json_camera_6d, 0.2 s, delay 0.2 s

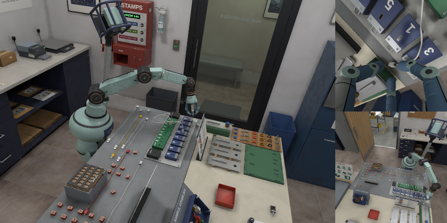R 196 19 1959, 12 96 27, 4 -28 96, 30, tips 0 -23 147, 20 11 147, -20 12 146. Base. Camera 2023, 8 -85 -53
{"arm": {"position": [0.196, 0.019, 1.959], "rotation": [-0.991, 0.108, 0.073, 0.040, -0.276, 0.960], "gripper": 0.030, "thumb": [0.000, -0.023, 0.147], "index": [0.020, 0.011, 0.147], "middle": [-0.020, 0.012, 0.146]}, "base": [0.000, 0.000, 0.000]}

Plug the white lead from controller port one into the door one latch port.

{"arm": {"position": [0.211, 0.013, 1.964], "rotation": [-0.868, 0.272, -0.415, -0.453, -0.094, 0.887], "gripper": 0.030, "thumb": [0.000, -0.023, 0.147], "index": [0.019, 0.011, 0.147], "middle": [-0.020, 0.012, 0.146]}, "base": [0.000, 0.000, 0.000]}
